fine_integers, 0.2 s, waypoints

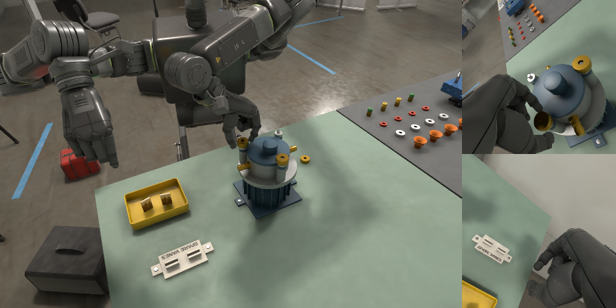R 566 -220 1049, 0 1 -100, 97 26 0, 7, tips 15 31 124, 15 63 125, 6 44 74, -10 40 66, -22 39 60. L 480 52 978, 0 0 -100, 30 -95 0, 19, tips 15 -23 125, 16 -71 125, 6 -43 74, -10 -40 66, -21 -39 60. Base. Camera 1037 -51 1417, -76 10 -65, 17 98 -5
56554,-22014,104892,-19072,-24893,-59,705,1497,3115,12407,1539,6273,12508,633,4368,7411,-987,4009,6595,-2160,3871,5966,48049,5208,97773,-31040,-4734,55,1945,1547,-2251,12455,1562,-7081,12519,650,-4310,7364,-1007,-3998,6573,-2111,-3934,5961,0,0,0

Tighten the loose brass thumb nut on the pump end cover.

56469,-22051,104934,-19083,-24902,-52,729,1436,3135,12457,1540,6267,12458,608,4298,7341,-988,4009,6604,-2134,3876,5984,47979,5190,97797,-31059,-4637,62,1932,1488,-2343,12455,1558,-7068,12515,645,-4337,7349,-1013,-3986,6567,-2081,-3939,5970,-3,0,1
